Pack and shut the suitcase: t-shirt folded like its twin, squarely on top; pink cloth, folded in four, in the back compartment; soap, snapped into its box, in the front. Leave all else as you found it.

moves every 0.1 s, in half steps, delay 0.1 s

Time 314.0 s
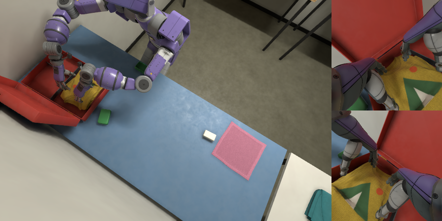C570 R368751382518598510472515405086t515498625i521598626m504599626r487599622e372699475 L393752364498598521568486572091t515506624i521401625m504400626r487400621e484718364

hold
hold
R505496494499502502500m500499500r500499500 L510496490499500502500t500499500i500501500m500501500r500502500
R512492487495504504500t500506500i500494500m500493501r500493500 L521492478495500504500t500493500i500507500m500506500r500508500
R524486478492506507500t500511500i500489500m500488501r500488500 L537488463492500504500t500488500i500512500m500512500r500513500
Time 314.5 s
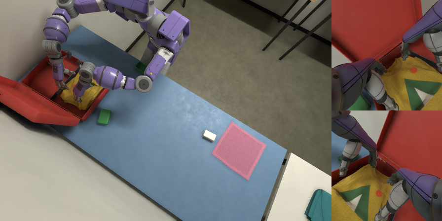C570 R369749381518598508471513405090t515494625i521599626m504599625r487600622e372699475 L394749363498598520568487572090t515506624i521401625m504401625r487401621e485717363

R531484471490508507500i500490500m500488500r500488500 L549484454489502504500t500489500i500512500m500512500r500513500
R535480463488510509500t500509499i500490499m500489499r500488500 L558480446488502506500t500489500i500511500m500512500r500513500
R536478462488512509500t500510500i500490500m500488500r500488500 L561478441487502508500t500489500i500512500m500512500r500513500
R539478461488512509500t500510500i500489500m500488500r500488500 L560478440487502508500t500489500i500512500m500512500r500512500e574496470
R537480463487510510500t500511500i500488500m500488500r500489500 L560480440487502508500t500490500i500511500m500512500r500505500e575492473
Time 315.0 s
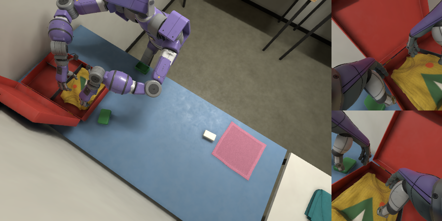C570 R376745373512599499463503407060t515509624i521584625m504582625r488582622e372698472 L406745351493599510569497572057t515490625i521419626m504418626r487420621e499718356

R537480463487510510500t500510500i500493500m500494500r500495500 L561478441487502508500t500491500i500505500m500505500r500505500
R536478462487510510500t500508500i500494500m500496500r500496500 L561480441487502508500t500501500m500501500
R539478461488510509500t500503500e509496462 L561480441487502508500t500493499i500506499m500503499
R537480463488512509500e510494460 L560480440487500508500t500498500i500501500m500502500
R535480463488512509500t500506499i500495499m500498499 L557480443488500509500t500492498i500504499m500502499
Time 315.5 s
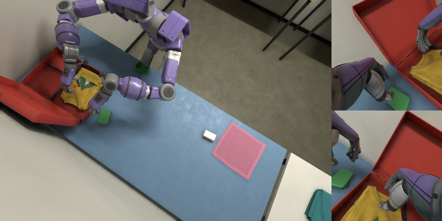C570 R385739363502599487455489411034t515522625i521572626m504571625r488571622e374698464 L421739335486599498570511570037t515480625i521429625m504428625r487429621e518716351

R532482467488510509500t500502500i500499500m500499500 L554482448490502507500t501485496i500507498m500505499
R525486473491506508500 L543486459491502506500t500501500i500499500m500500501
R519492481494504505500m500501500 L530490470493500502500i500496501m500499501
R509496492 L514494485t499508502
hold
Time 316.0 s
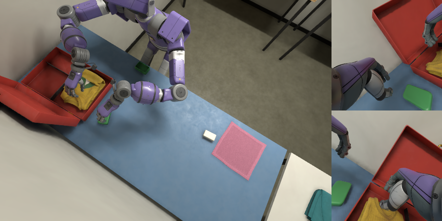C570 R392735355494598479449479416031t515524625i521570626m504570625r488571622e376698455 L433735323481598490570521568028t515474623i521432625m504431626r487429621e532715350

L500500500
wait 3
R500502500
R501502498
hold
hold
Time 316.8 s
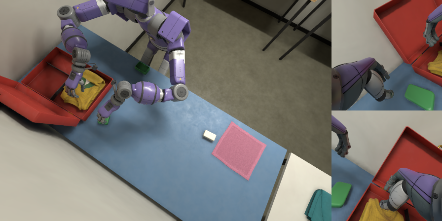C570 R393735355494597478449478417031t515524625i521570626m504571625r488571622e376699455 L434735322481598489570521568032t515476624i521430625m504430626r487429621e532714350

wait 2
B500502500
B499503500
B498505500
B497507500
B497509501
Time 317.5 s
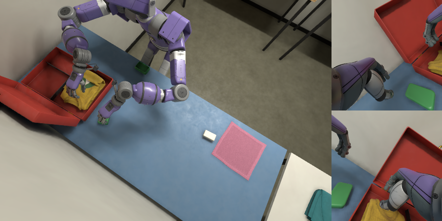C570 R394735354494597478449478417031t515524625i521570626m504571625r488571622e377699454 L435735322481598489570521568032t515476624i521430625m504430626r487429621e533714350

B497511501
B496513501
B496514500
B495516500
B495517501
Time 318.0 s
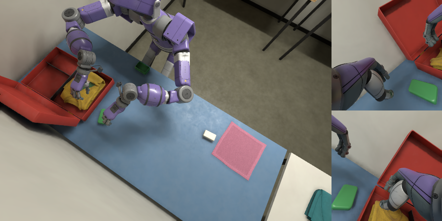C570 R400735352494597478449478417031t515524625i521570626m504571625r488571622e383699452 L441735319481598489570521568032t515476624i521430625m504430626r487429621e539714348

B494519501
B493521501
B492523501
B492525501
B492526501
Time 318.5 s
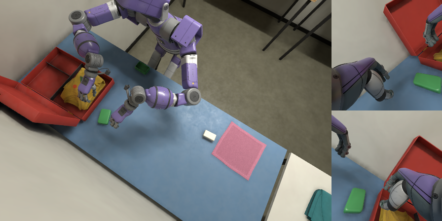C570 R411735348494597478450478416031t515524625i521570626m504571625r488571622e393699448 L452735315481598489569521569032t515476624i521430625m504430626r487429621e550714345

B492527501
B491528501
B491530501
B490531501
B490533501
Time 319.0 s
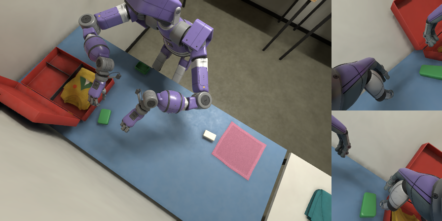C570 R426735342494597478450478416031t515524625i521570626m504571625r488571622e407699443 L467735310481598489569521569032t515476624i521430625m504430626r487429621e564714340

B489534501
B489535502
B489536502
B488537502
B488537501
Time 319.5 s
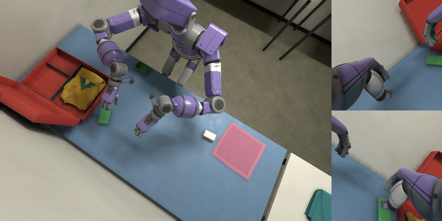C570 R444735335494597478450478416031t515524625i521570626m504571625r488571622e424699436 L485735303481598489569521569032t515476624i521430625m504430626r487429621e582714334

B488538501
B488540501
B487540502
B487541502
B487541502
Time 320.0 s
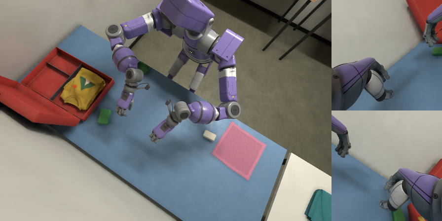C570 R465735328494597478451478416031t515524625i521570626m504571625r488571622e444699429 L506735296481598489568521570032t515476624i521430625m504430626r487429621e602714327

B487542502
B486543502
B486543502
B487543501
B487544501
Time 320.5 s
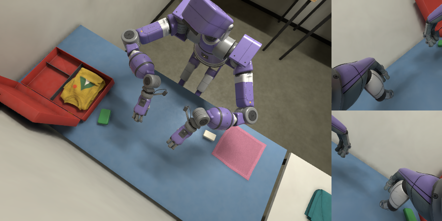C570 R487735320494597478451478415031t515524625i521570626m504571625r488571622e466699421 L529735288481598489568521570032t515476624i521430625m504430626r487429621e624714320

B486544502
B486543502
B486543502
B487543502
B487543502
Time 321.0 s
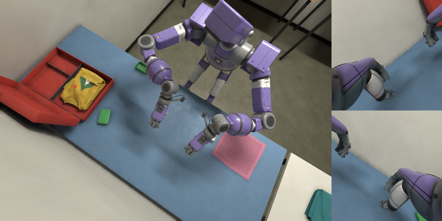C570 R510735312495597478452478415031t515524625i521570626m504571625r488571622e488699412 L552735281481598489568521571032t515476624i521430625m504430626r487429621e648714313

B486544502
B486543501
B487542501
B487542502
B487541502
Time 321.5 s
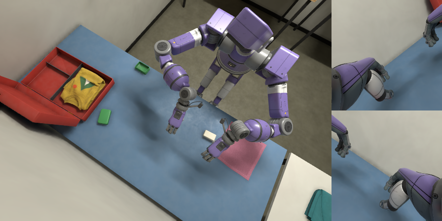C570 R532735304495597478452478415031t515524625i521570626m504571625r488571622e510699404 L575735273481598488567521571032t515476624i521430625m504430626r487429621e670714306

B487540502
B487540501
B487540502
B488538502
B488538502
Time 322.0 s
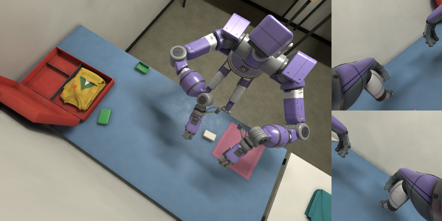C570 R554735297495597478453478414031t515524625i521570626m504571625r488571622e531699397 L597735266481598488567521571032t515476624i521430625m504430626r487429621e692714300

B489537501
B489536501
B489535501
B489534501
B490532501
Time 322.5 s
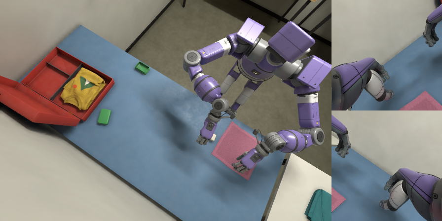C570 R573735291495597478453478414031t515524625i521570626m504571625r488571622e550699391 L615735260481598488566521572032t515476624i521430625m504430626r487429621e711714294

B490530502
B490530502
B491528501
B492527501
B492526501
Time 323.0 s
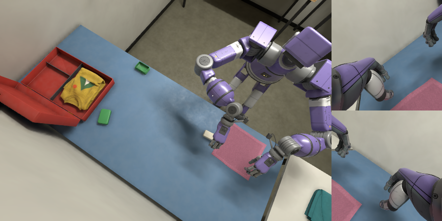C570 R589735286495597478454478414031t515524625i521570626m504571625r488571622e566699385 L632735255481598488566521572032t515476624i521430625m504430626r487429621e727714289

B493524501
B493522501
B494520501
B494519501
B494517500
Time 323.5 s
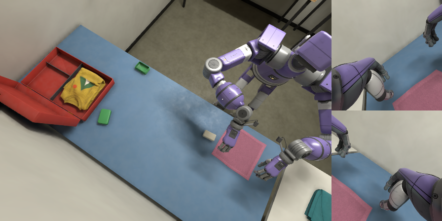C570 R601735282495597478454478414031t515524625i521570626m504571625r488571622e578699381 L644735251481598488566521572032t515476624i521430625m504430626r487429621e740714286

B495516500
B496514500
B496512501
B497510501
B497508501
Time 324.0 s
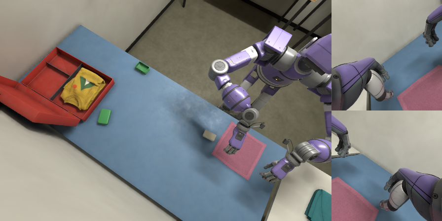C570 R609735279495597478454478414031t515524625i521570626m504571625r488571622e586699379 L652735249481598488566521572032t515476624i521430625m504430626r487429621e748714284

B498507500
B498505500
B499503500
hold
hold
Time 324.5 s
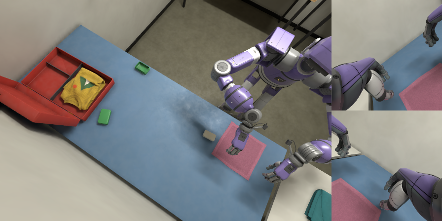C570 R612735278495597478454478414031t515524625i521570626m504571625r488571622e589699378 L654735248481598488566521572032t515476624i521430625m504430626r487429621e751714283

hold
hold
hold
E508503
E529510
E553518
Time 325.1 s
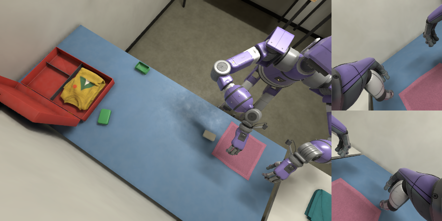C570 R611735278495597478454478414031t515524625i521570626m504571625r488571622e589699378 L654735248481598488566521572032t515476624i521430625m504430626r487429621e751714283

E565523
E555520
hold
hold
hold
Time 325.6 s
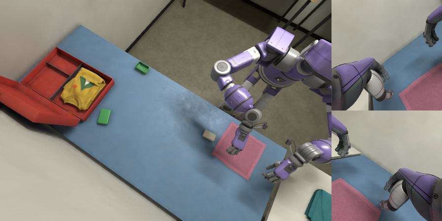C570 R611735278495597478454478414031t515524625i521570626m504571625r488571622e589699378 L654735248481598488566521572032t515476624i521430625m504430626r487429621e751714283

hold
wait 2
R499502498t500501500i500499500r500499500 L499502498m500501500
R495510496502500499500t500503499i500498499r500498500 L493510497502500499500t500498500i500501500r500502500
R490520492503500498500t500508499i500496499m500499500 L484520494503500498500t501491499i500505499m500503499
R481536486508500494500t500502500i500499500m500501500 L473536489507502496500t500498500i500502500m500501500
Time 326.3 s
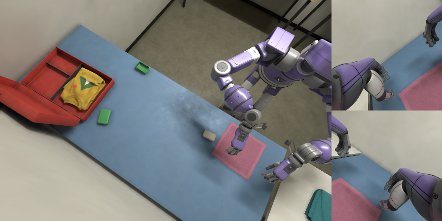C570 R611736278496598479454479414029t515525624i521568625m504571625r488569622e589699377 L653736248482598489566521573030t515476624i521430625m504430626r487430621e751715283

R476548482510500493500t500505499i500497500m500499500 L467550486510502493500t501492498i500505499m500504499
R473556482512500492500t500496500i500501500m500498500 L467556486512502492500t500503500i500499500m500500501
R477560484512500492500i500501500 L468558488512502492500t500503501m500499500
R481556486510500493500 L475558488510502493500
R485558488510500493500e512516485 L480560492509502492500i500499501m500499500
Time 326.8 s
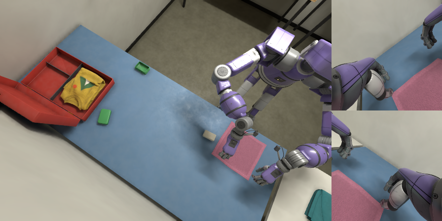C570 R605749274502599488453490412027t515526624i521567625m504569625r488569622e592703374 L646749245488599498568510573026t515473624i521432625m504432625r487431621e741718283

R489560491508500494500e511516488 L486560493507502493500
R491562494505500497500e510520491 L489562495507502496500
R496562498503500498500 L496562498
R500560500 L498562501
R500548500 L500548500
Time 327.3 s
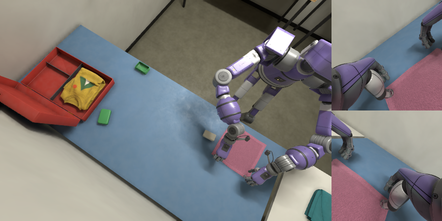C570 R603765273506600494453497412028t515525624i521568625m504568625r488569622e594708371 L643765244492600504569503572028t515474625i521432626m504431626r487431621e735722285

R500536500 L500536500
R500518500 L500516500
hold
Rr500499500
Rt500505500i500498500m500499500r500495500 Lt500501500
Rt501509498i500495499m500498499 L500502500
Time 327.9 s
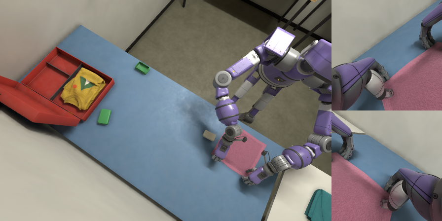C570 R603771273506600494453497412028t515525624i521568625m504568625r488568622e596712371 L643771244492600504569503572028t515474625i521432626m504431626r487431621e734726287

R500502500t501511498i500494499m500497500r500496500 L500504500
R500506500t500507498r500497500
R500508500t500501500i500499500 L500506500
R500508500t499497501m500499500r500497500
R500508500t499496501 L500506500m500501500
